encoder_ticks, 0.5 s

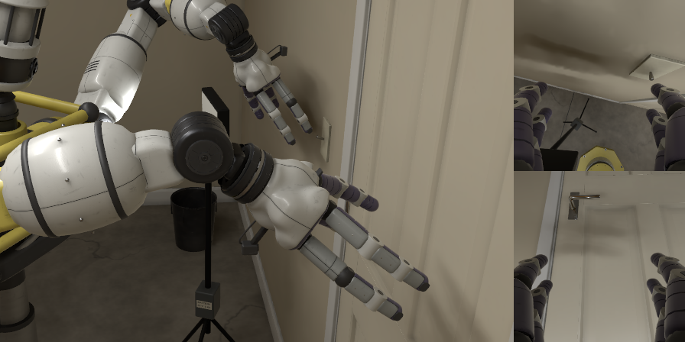R joints 124 28 -105 66 -67 47 94, 1026 -159 1324, 69 47 -56, -56 83 0, 202, tips 29 -117 235, 29 117 235, -29 117 235, -29 -117 234. L joints 18 125 8 125 -76 84 -8, 499 657 1173, 36 35 -87, 74 -67 4, 202, tips 29 117 235, 29 -117 235, -29 -116 234, -29 117 235. Torso joints 518. Camera 1242 -1074 1892, -39 82 -43, 90 44 3
3460,2368,850,2801,1289,2585,3114,202,29,-117,235,29,117,235,-29,117,235,-29,-117,234,2249,3469,2142,3470,1181,3008,1957,202,29,117,235,29,-117,235,-29,-116,234,-29,117,235,518

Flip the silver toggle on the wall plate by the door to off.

3459,2367,850,2800,1289,2585,3113,202,29,-117,235,29,116,235,-29,117,235,-29,-116,234,2217,3464,2138,3445,1158,2990,1947,202,29,117,235,29,-117,234,-29,-117,235,-29,117,234,518
